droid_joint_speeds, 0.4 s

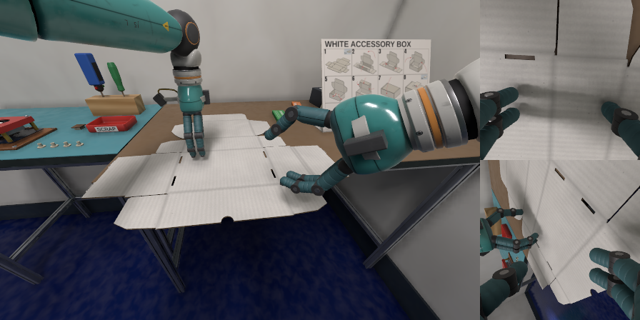R joints 38 67 -50 136 -150 42 45, 409 -104 891, 55 58 -60, -48 -36 -80, 64, tips 0 -42 146, 12 38 147, -12 38 147. L joints 85 19 -65 42 -104 84 39, 597 62 828, -2 -1 -100, 100 1 -2, 85, tips 0 52 146, 12 -50 147, -12 -50 147. Torso joints 472. Base. Head -6 35. Camera 196 -10 1041, 82 -8 -57, -10 -99 0

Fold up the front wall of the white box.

[-0.41, -0.37, -0.04, -0.08, 0.01, -0.17, -0.73, 0.58, 0.000, 0.020, 0.000, 0.000, 0.001, 0.000, 0.000, 0.001, 0.000, -0.03, -0.09, -0.02, -0.17, -0.01, -0.08, -0.09, 0.26, 0.000, -0.005, 0.000, 0.000, 0.000, 0.000, 0.000, 0.003, 0.000, 0.002, 0.000, 0.000, 0.000, 0.00, 0.00]
